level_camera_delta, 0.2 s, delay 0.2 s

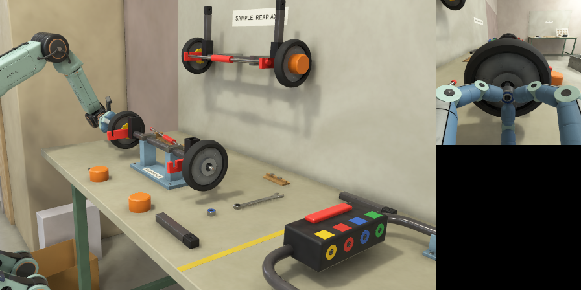R -345 322 1443, 60 0 -80, -69 50 -52, 15, tips 0 -16 133, 13 8 133, -14 8 133. Base. Camera 422, 1 25 97, 100 -2 0

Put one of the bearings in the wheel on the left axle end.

R508500489500500500485t500522483i474485472m527484471 B500500500
